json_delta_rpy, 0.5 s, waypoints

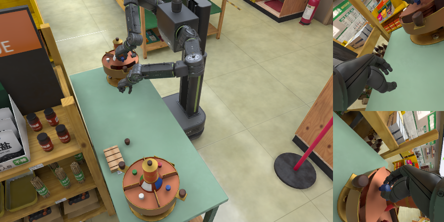R 447 40 223, -14 -32 -94, 91 -41 1, 15, tips 13 23 104, 20 51 105, 6 50 105, -8 36 47, -18 35 43. L 512 284 172, 0 1 -100, -69 72 1, 27, tips 12 -19 104, 20 -59 105, 5 -59 105, -8 -34 55, -18 -33 50. Base. Camera 767 1346 1170, -30 -61 -74, -90 43 1

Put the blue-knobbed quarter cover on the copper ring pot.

{"right": {"position": {"x": -1.3, "y": -1.3, "z": -5.7}, "rotation": {"roll": -0.1, "pitch": 0.1, "yaw": -0.6}, "grip": 0.01, "thumb": {"thumb_x": 0.6, "thumb_y": 10.1, "thumb_z": -2.8}, "index": {"index_x": -1.1, "index_y": -5.4, "index_z": -1.8}, "middle": {"middle_x": -0.3, "middle_y": -4.9, "middle_z": -2.0}, "ring": {"ring_x": -0.1, "ring_y": -0.1, "ring_z": 0.4}, "little": {"little_x": 0.8, "little_y": -0.8, "little_z": 0.9}}, "left": {"position": {"x": -0.2, "y": 0.1, "z": 0.1}, "thumb": {"thumb_x": 0.1, "thumb_y": 0.1, "thumb_z": 0.0}, "index": {"index_x": 0.0, "index_y": -0.1, "index_z": 0.0}, "middle": {"middle_x": 0.0, "middle_y": 0.3, "middle_z": 0.0}, "ring": {"ring_x": 0.0, "ring_y": 0.0, "ring_z": 0.1}, "little": {"little_x": 0.1, "little_y": 0.0, "little_z": 0.1}}, "base": {"forward": 0.0, "left": -0.1, "turn_left": 0.0}}
